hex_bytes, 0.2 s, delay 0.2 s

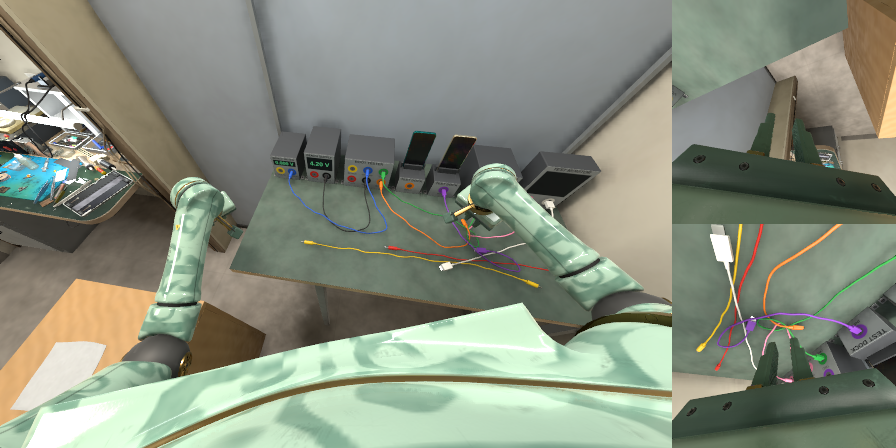R 396 535 366, 34 91 22, -54 0 84, 18. L -343 529 366, -32 87 38, -75 1 -66, 26. Base. Head -11 57. Camera 654, 0 84 55, 100 0 0

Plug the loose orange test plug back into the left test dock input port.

8A079491C8A980C952DC7800800800800800800C3F800800800800800
